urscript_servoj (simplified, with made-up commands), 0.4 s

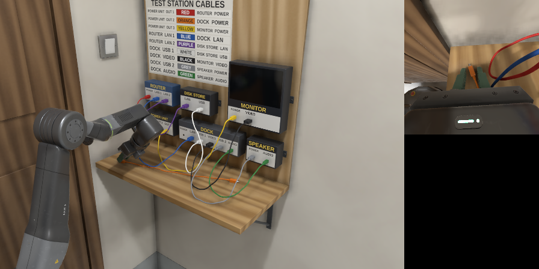R joints -15 30 63 45 79 -84, 573 249 825, -4 71 -71, 100 5 0, 26. Torso joints 125. Base. Camera -201 -777 1426, 72 58 -37, 63 -78 0
servoj([-0.2603, 0.5263, 1.1063, 0.7839, 1.3786, -1.4652])
rq_move(195)
set_torso([0.125])
set_base([0.000, 0.000, 0.0000])

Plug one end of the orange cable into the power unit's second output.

servoj([-0.2698, 0.5334, 1.1185, 0.7862, 1.3578, -1.4721])
set_base([0.000, 0.000, -0.0001])
